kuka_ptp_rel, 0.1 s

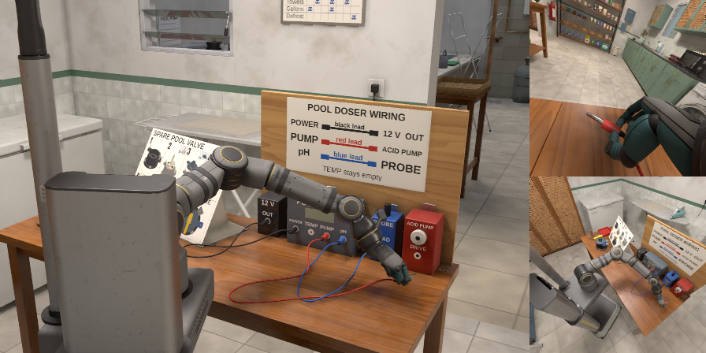R joints 20 76 -66 81 -139 -34 -101, 255 -541 41, 21 -31 -93, -83 -56 0, 1, tips 15 28 90, 15 48 91, 6 36 53. Torso joints 577. Base. Camera -1040 -353 725, 95 10 -31, 11 -99 0

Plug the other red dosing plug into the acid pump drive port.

PTP_REL {A1 3.13, A2 -1.95, A3 4.10, A4 -1.92, A5 0.55, A6 2.76, A7 -6.59}
GRIP(0.0)
